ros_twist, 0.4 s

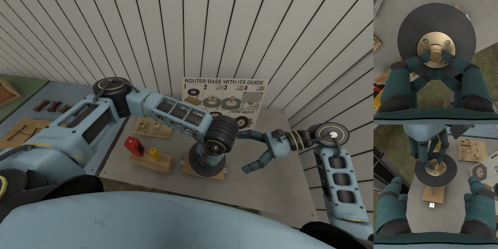R 319 -159 222, -14 81 -57, 98 17 0, 112, tips 19 -66 131, 19 66 131, -19 66 131, -19 -66 131. L 283 -33 174, 4 5 -100, -57 -82 -7, 16, tips 19 17 131, 19 -16 131, -19 -6 127, -19 6 127. Base. Head 10 57. Camera 122 11 652, 53 10 -84, 17 -98 0

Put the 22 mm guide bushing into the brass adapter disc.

right_twist: {linear: {x: 0.000, y: 0.000, z: 0.000}, angular: {x: 0.00, y: 0.00, z: 0.00}}
right_gripper: {position: 0.112}
right_thumb: {thumb_x: 0.000, thumb_y: 0.000, thumb_z: 0.000}
right_index: {index_x: 0.000, index_y: 0.000, index_z: 0.000}
right_middle: {middle_x: 0.000, middle_y: 0.000, middle_z: 0.000}
right_ring: {ring_x: 0.000, ring_y: 0.000, ring_z: 0.000}
left_twist: {linear: {x: 0.004, y: 0.005, z: -0.017}, angular: {x: -0.03, y: 0.02, z: 0.00}}
left_gripper: {position: 0.002}
left_thumb: {thumb_x: 0.000, thumb_y: 0.000, thumb_z: 0.000}
left_index: {index_x: 0.000, index_y: 0.000, index_z: 0.000}
left_middle: {middle_x: 0.000, middle_y: 0.000, middle_z: 0.000}
left_ring: {ring_x: 0.000, ring_y: 0.000, ring_z: 0.000}
cmd_vel: {linear: {x: 0.000, y: 0.000}, angular: {z: 0.000}}
head: {pan: 0.00, tilt: 0.00}
